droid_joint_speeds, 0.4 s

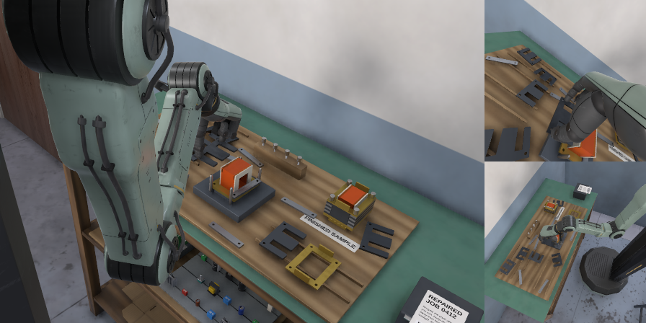R joints -28 7 115 -14 -86 26, 553 221 117, 1 7 -100, 100 0 1, 46, tips 20 12 149, 21 100 150, 8 54 76, -13 52 68. Torso joints 723. Base. Camera -172 -339 744, 68 44 -59, 59 -80 9

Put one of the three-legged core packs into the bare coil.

[-0.12, -0.05, -0.17, -0.16, 0.14, 0.29, 0.73, 0.000, 0.000, 0.000, 0.000, 0.000, 0.000, 0.000, 0.000, 0.000, 0.000, 0.000, 0.000, 0.000, 0.000, 0.000, 0.000]
